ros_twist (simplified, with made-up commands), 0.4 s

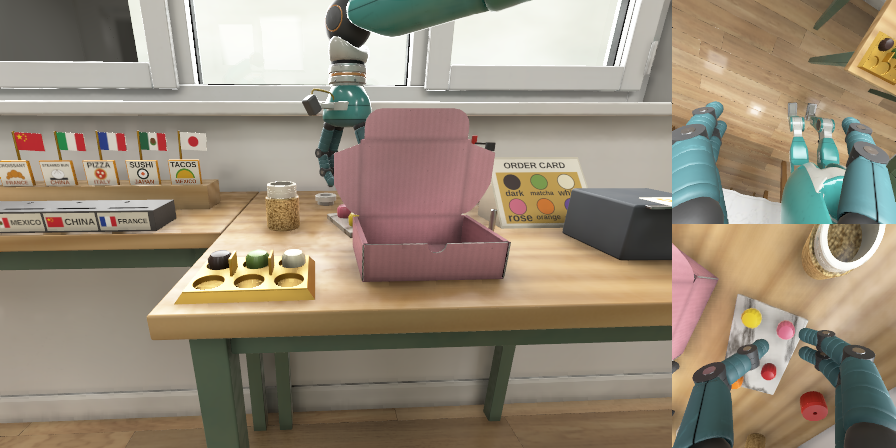R 669 -264 80, 0 1 -100, 94 35 0, 33, tips 0 -26 146, 12 24 147, -12 24 147. L 431 211 243, 0 0 -100, 0 -100 0, 126, tips 0 75 145, 12 -74 147, -12 -74 147. Base. Head -23 18. Camera 178 -37 169, 88 -37 -30, -39 -92 0

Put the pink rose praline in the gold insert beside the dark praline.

right_twist: {linear: {x: 0.004, y: -0.005, z: -0.033}, angular: {x: 0.00, y: 0.00, z: 0.00}}
right_gripper: {position: 0.032}
right_thumb: {thumb_x: 0.000, thumb_y: 0.000, thumb_z: 0.000}
right_index: {index_x: 0.000, index_y: 0.000, index_z: 0.000}
right_middle: {middle_x: 0.000, middle_y: 0.000, middle_z: 0.000}
left_twist: {linear: {x: 0.000, y: 0.000, z: 0.000}, angular: {x: 0.00, y: 0.00, z: 0.00}}
left_gripper: {position: 0.126}
left_thumb: {thumb_x: 0.000, thumb_y: 0.000, thumb_z: 0.000}
left_index: {index_x: 0.000, index_y: 0.000, index_z: 0.000}
left_middle: {middle_x: 0.000, middle_y: 0.000, middle_z: 0.000}
cmd_vel: {linear: {x: 0.000, y: 0.000}, angular: {z: 0.000}}
head: {pan: 0.00, tilt: 0.00}
